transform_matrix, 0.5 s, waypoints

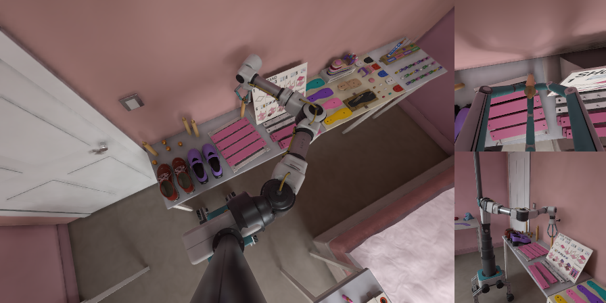R 631 -442 206, 8 1 -100, -62 -78 -5, 21, tips 0 -18 199, 15 8 199, -14 9 198. Base. Camera 37 -35 1147, 32 -15 -93, -44 -90 0
matrix: 0.780 -0.620 0.081 0.631 -0.623 -0.783 0.006 -0.442 0.060 -0.055 -0.997 0.206; gripper: 0.021; thumb: 0.000 -0.018 0.199; index: 0.015 0.008 0.199; middle: -0.014 0.009 0.198
base: 0.000 0.000 0.000

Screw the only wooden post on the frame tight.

matrix: 0.672 -0.735 0.089 0.632 -0.738 -0.675 0.002 -0.442 0.058 -0.067 -0.996 0.206; gripper: 0.007; thumb: 0.000 -0.007 0.195; index: -0.004 0.001 0.192; middle: 0.001 -0.003 0.192
